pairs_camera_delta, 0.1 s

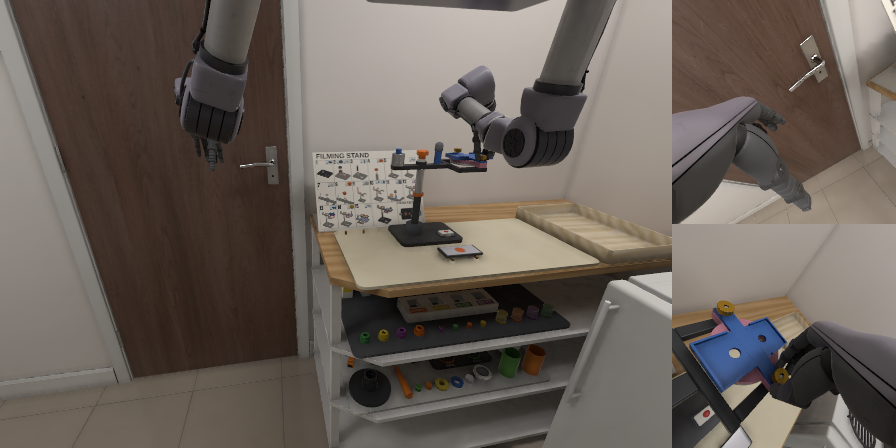R 449 -212 959, -1 92 38, 85 -20 49, 21, tips 15 27 124, 22 63 126, 5 62 126, -12 43 56, -28 39 51. L -369 -187 958, -1 92 38, 19 38 -91, 96, tips 15 12 123, 26 -105 124, 5 -106 125, -16 -106 122, -40 -102 103. Base. Camera 471, 1 -92 -38

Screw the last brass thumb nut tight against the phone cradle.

R: position x=-1 y=-1 z=+1 rotation rx=+0.2 ry=-25.5 rz=-10.6 grip=+2 thumb thumb_x=+0 thumb_y=-2 thumb_z=+0 index index_x=+0 index_y=+1 index_z=+0 middle middle_x=+0 middle_y=+2 middle_z=+0 ring ring_x=+0 ring_y=+0 ring_z=+0 little little_x=+0 little_y=+0 little_z=+0 | L: position x=+0 y=+0 z=+0 | base forward=+0 left=+0 turn_left=+0.0
